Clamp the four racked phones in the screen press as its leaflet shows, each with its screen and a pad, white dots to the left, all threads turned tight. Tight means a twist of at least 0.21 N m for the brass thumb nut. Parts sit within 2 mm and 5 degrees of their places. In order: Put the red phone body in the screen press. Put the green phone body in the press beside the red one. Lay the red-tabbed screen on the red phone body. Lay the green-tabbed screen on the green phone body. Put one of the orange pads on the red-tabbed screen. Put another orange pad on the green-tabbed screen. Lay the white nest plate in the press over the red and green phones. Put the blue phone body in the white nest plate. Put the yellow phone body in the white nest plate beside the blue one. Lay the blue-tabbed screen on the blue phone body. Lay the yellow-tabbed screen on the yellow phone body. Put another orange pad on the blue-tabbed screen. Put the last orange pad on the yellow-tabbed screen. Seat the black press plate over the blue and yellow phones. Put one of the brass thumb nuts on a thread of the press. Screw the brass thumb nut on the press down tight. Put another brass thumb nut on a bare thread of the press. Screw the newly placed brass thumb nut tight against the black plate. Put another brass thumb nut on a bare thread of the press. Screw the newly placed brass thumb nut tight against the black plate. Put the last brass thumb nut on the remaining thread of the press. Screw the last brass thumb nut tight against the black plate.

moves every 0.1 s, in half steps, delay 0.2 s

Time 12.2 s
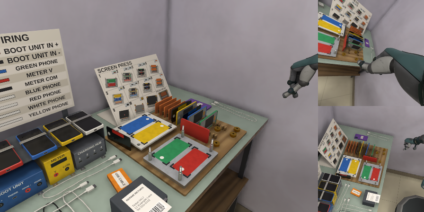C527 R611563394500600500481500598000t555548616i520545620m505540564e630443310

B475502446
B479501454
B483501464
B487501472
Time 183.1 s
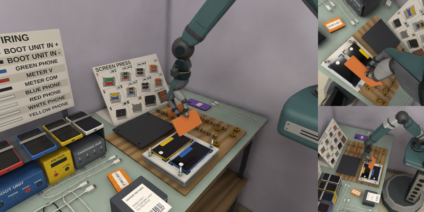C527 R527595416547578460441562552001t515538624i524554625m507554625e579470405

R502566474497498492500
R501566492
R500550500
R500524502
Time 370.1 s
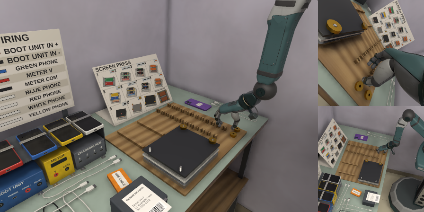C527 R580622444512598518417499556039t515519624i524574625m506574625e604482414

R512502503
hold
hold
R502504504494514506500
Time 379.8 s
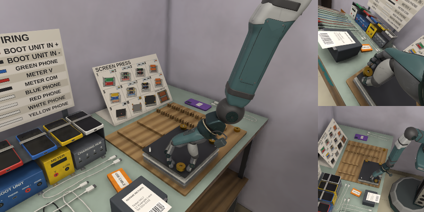C527 R521618378494599489405498531040t515519624i524574626m506574625e580483374

hold
hold
hold
hold
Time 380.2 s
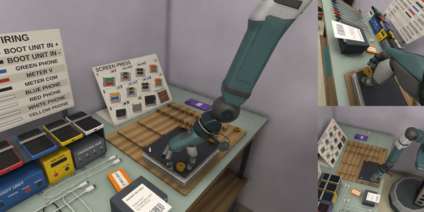C527 R521618377500600502401500511040t515519624i524574626m506574625e581483373

R485500489498498500500
R471500480498496500500
R465500480
R465498488
R466498500t500507500
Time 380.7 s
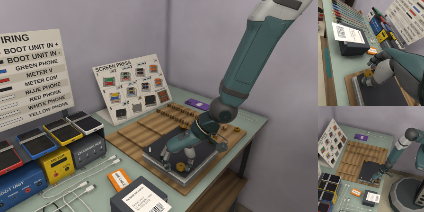C527 R518618375501600502400500510043t515516624i524574626m506574625e580484371

R469500512t498509500
R478500524500504502500
R488500531500506500500t493507499
R502500532500506500500t492503499
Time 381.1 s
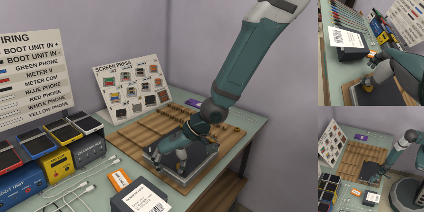C527 R512618375501600501400501509043t520516625i524574626m506574625e578486371

R512502529500504500500t492499500
R524502522500504500500t494496500
R531502514t496494500
R532500502t499493500
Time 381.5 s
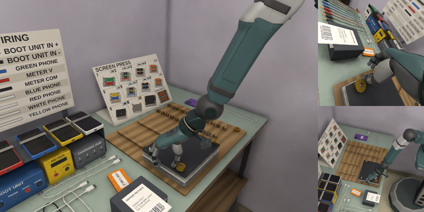C527 R511618381500600501401500513033t515526624i524574626m506574625e578486374

R529500490500498500500t501493501
R523502478500496500500t503492501
R514500471500494500500t505493501
R502500468500494500500t507496501
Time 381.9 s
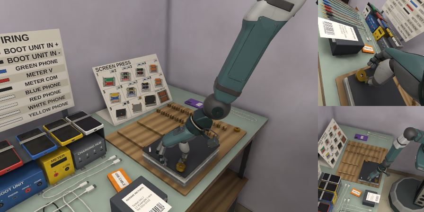C527 R516618382501600501401500514037t509523623i524574626m506574625e580485375

R488500469500494500500t509500501
R476500478500494500500t508503501
R471500488t506506500
R468500500t503508500
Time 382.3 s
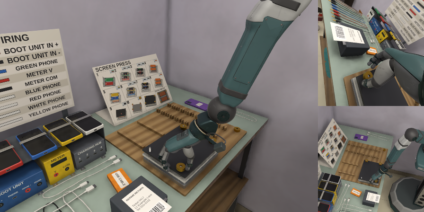C527 R517618375501600502400500510047t512512625i524574626m506574625e580484371

R471500510500502502500t501509499
R477500522500504502500t498509499
R486498531500506500500t496508499
R500498534500506500500t494505499
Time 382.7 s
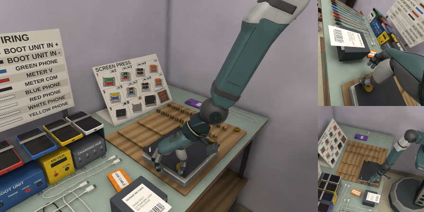C527 R512619375501600502400500509044t521516625i524574626m506574625e578486371

R512500531500506500500t492501500
R524502522500506500500t492497500
R529502514t493494501
R532502500t495491501
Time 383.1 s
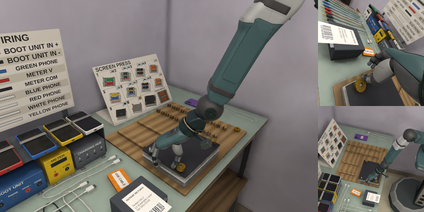C527 R511618381500600502401500513032t519527623i524574626m506574625e578486374

R531502488500498500500t498489502
R525502478500496500500t501489502
R514502471500494500500t504491501
R500500468500494500500t507495501
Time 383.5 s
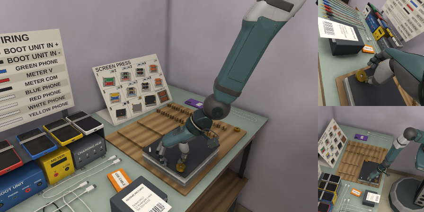C527 R516618381501600501401500514036t509524624i524574626m506574625e580485375

R490500471500494500500t508499500
R478500477500494500500t508502500
R471500488t506505500
R468500500t503507500
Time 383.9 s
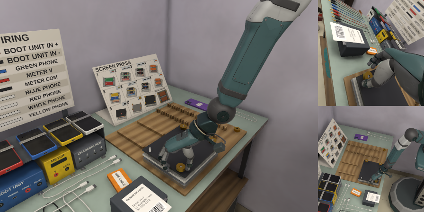C527 R517619375501600502400500510048t512512625i524574626m506574625e579484372

R471500512500502502500t500508499
R477500522500504502500t498509499
R486500529500506500500t495509499
R500500532500506500500
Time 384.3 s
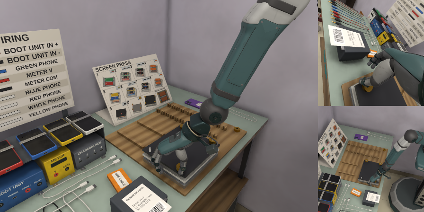C527 R512619375501600502400500509045t521514625i524574626m506574625e578486371

R514500531500506500500t492501500
R526500522500504500500t492498500
R531502514500504500500t493495501
R534502500500500500500t496492501
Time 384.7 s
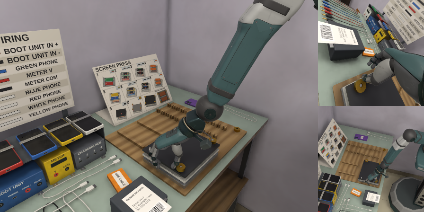C527 R511618381500600501401500513033t519526623i524574626m506574625e578487374

R531502488t498491501
R524502476500496500500t501490501
R514502471500494500500t503492501
R502502470500492500500t506494501
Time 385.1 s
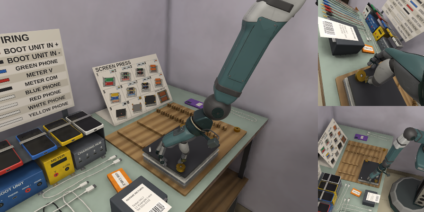C527 R516618381500600501401500514036t510524623i524574626m506574625e580485375

R490500471500494500500t508499501
R478500477500496500500t509502501
R471500486500498500500t507505500
R468500500t505508500
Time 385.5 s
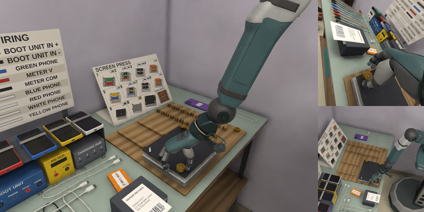C527 R517619376500600502400500510047t511512624i524574626m506574625e579485372

R469500510500502500500t502510499
R477500522500504500500t499511499
R486498531500506502500t496509499
R500500534500506502500t494506499
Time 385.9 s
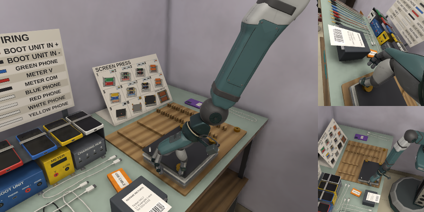C527 R512619375501600502400501509045t521514625i524574626m506574625e578487371

R512502531500506500500t492501500
R524502522500504500500t493498500
R529502514500504500500t494495501
R522502506t496493501
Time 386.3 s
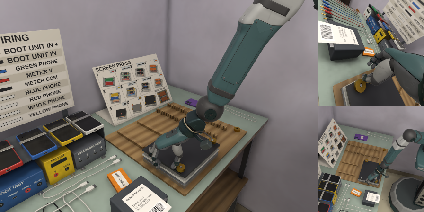C527 R511619381500600501401500513033t519527623i524574626m506574625e578487374

Rt498491502
Rt500490501
R504500500t501491501
Rt502492501
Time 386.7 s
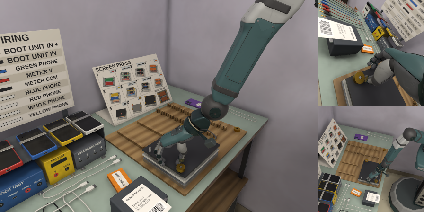C527 R514619383500600501401500515034t512525624i524574626m506574625e579486375

Rt504493501
R508502497
R519502491500498500500t505495500
R525502482500496500500t506496500
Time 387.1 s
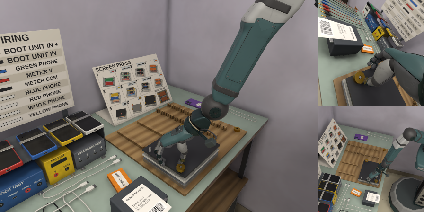C527 R514619383500600501401500515041t511519625i524574626m506574625e579486375

R520500475500494500500t507498500
R510500475
R503500486500498500500t506503500
Rt504505500
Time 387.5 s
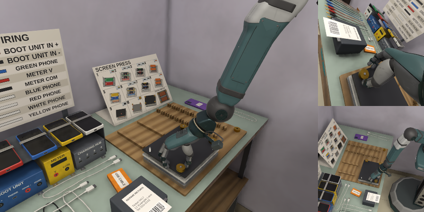C527 R518619379500600502401500513046t513513624i524574626m506574625e580485374

Rt501505500
Rt500506500
R498500496
R493500488500498500500t499506499
